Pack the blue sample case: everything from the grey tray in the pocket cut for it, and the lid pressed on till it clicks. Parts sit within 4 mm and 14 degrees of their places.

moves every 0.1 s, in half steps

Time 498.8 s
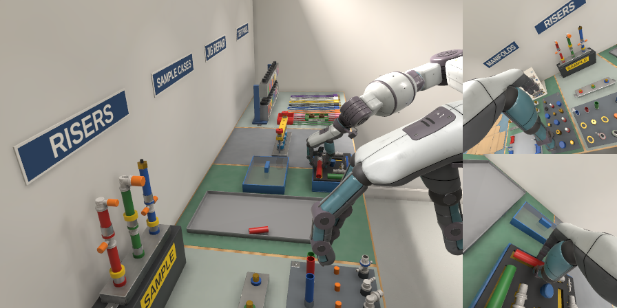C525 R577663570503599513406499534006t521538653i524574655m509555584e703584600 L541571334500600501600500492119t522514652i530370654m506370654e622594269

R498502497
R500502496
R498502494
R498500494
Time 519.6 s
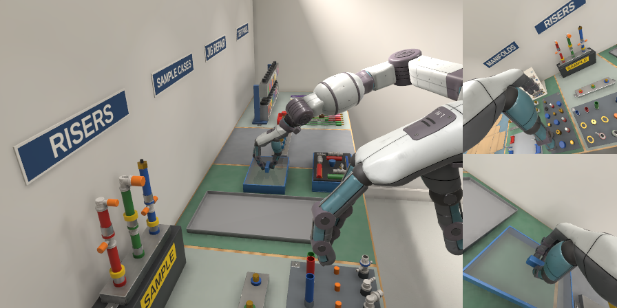C525 R527666583495600501403495522012t521538653i534570655m509571654e663581601 L541571334500600501600500492119t522514652i530370654m506370654e622593269

Rt503529490i497486495m499487494
hold
R500494500i497485494
R500484500
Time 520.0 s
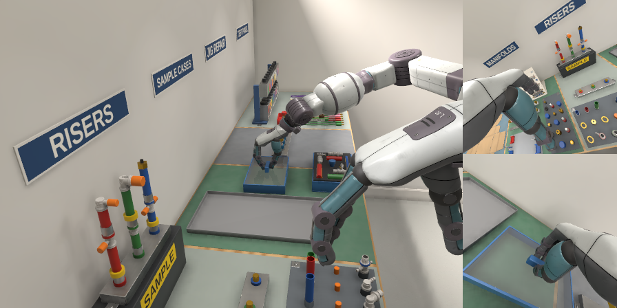C525 R527665583496600501403495522010t521540653i534570655m510570654e663581601 L541571334500600501600500492119t522514652i530370654m506370654e622593269

R500462500
R502438499
R506410498
R509390499
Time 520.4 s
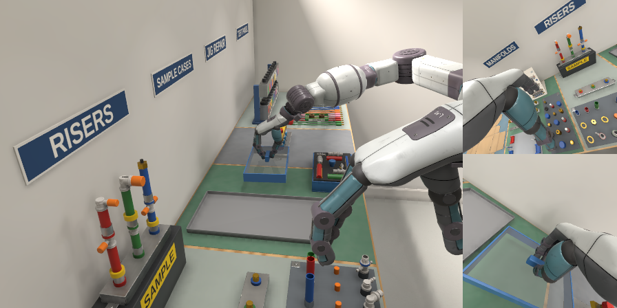C525 R528654583495600501403495522010t521540653i534570655m510570654e666580601 L541571334500600501600500492119t522514652i530370654m506370654e622593269

R532394498
R565416498
R595450500
R614478500
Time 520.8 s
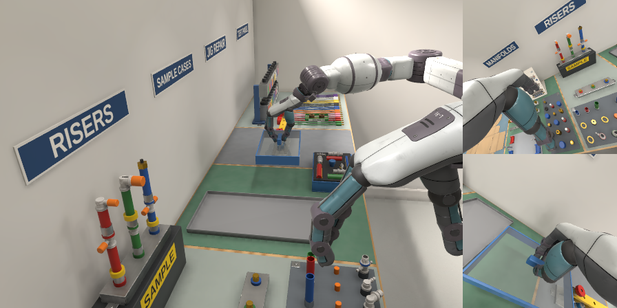C525 R543636582495600501403495522010t521540653i534570655m510570654e680581602 L540571334500600501600500492119t522514652i530370654m506370654e622593269

R625500502e622538493 Le500502500
R626510504e626544485
R622514504e623546477
R623518506e622544468
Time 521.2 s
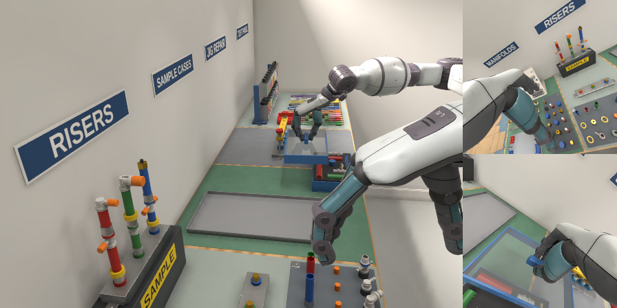C525 R566637583495600501403495522010t521540653i534570655m510570654e707590599 L541570334500600501600500492119t522514652i530370654m506370654e622593269

R615522509e616540463
R604526509e605530460
R580532510e580524465
R553536511
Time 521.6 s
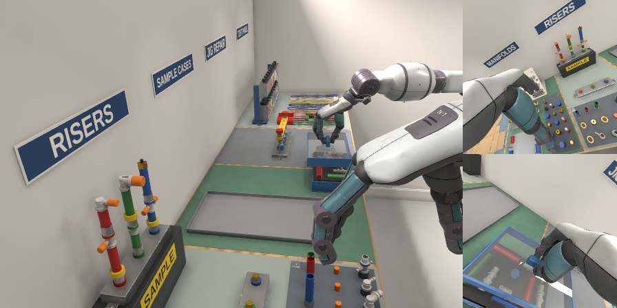C525 R588643585495600501403495522010t521540653i534570655m510570654e729597591 L541570334500600501600500492119t522514652i530370654m506370654e622593269

R525530510
hold
hold
hold
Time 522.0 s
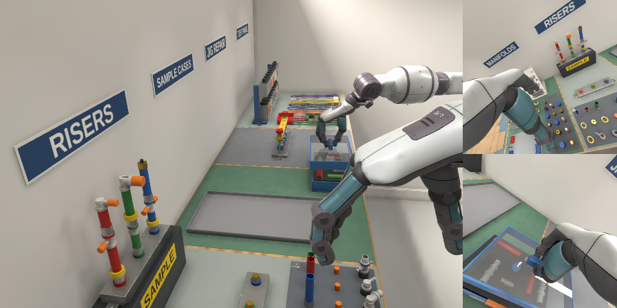C525 R591647586496600501403495522010t521540653i534570655m510570654e733598589 L540571334500600501600500492119t522514652i530370654m506370654e622593269

hold
hold
R503500486500502500500
R503502472
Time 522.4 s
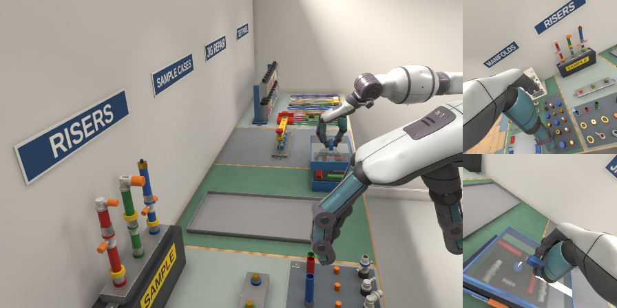C525 R591647585496600501403495522010t521540653i534570655m510570654e733598589 L541570334500600501600500492119t522514652i530370654m506370654e622593269

R503502465501502502500
R504502466501502502500e505510497
R505502471
R504504476
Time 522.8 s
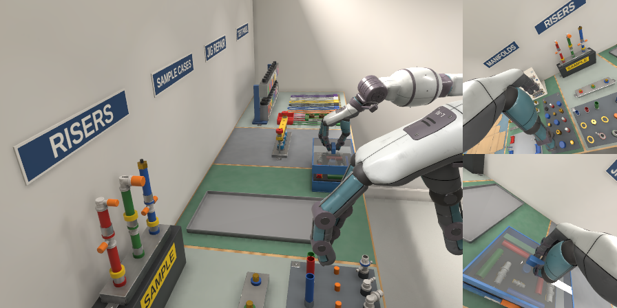C525 R592647578495600502403494524010t521540653i534570655m510570654e733599589 L541570334500600501600500492119t522514652i530370654m506370654e622593269

R503512486
R501518494
R500520500
R500520500
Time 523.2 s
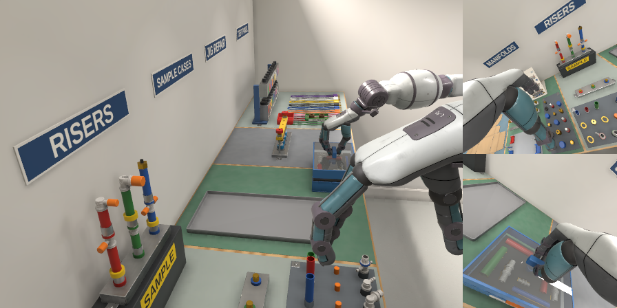C525 R592652577495600502403495524010t521540653i534570655m510570654e733598589 L541571334500600501600500492119t522514652i530370654m506370654e622593269

R500516500
R500514500
R500514500
R500514500e502508499
